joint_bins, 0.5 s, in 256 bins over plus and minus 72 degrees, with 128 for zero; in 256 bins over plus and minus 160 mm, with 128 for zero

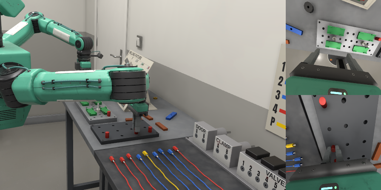R joints 109 57 -115 113 -84 77 -116, 531 -302 42, 0 0 -100, 21 98 0, 15. L joints 120 37 -113 116 110 -77 60, 498 140 134, 0 0 -100, -20 -98 0, 92. Torso joints 602. Base. Camera -164 -1265 549, 57 77 -29, 81 -58 6

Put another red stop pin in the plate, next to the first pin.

136 127 129 129 135 134 129 17 128 128 128 128 128 128 128 213 127 128 128 128
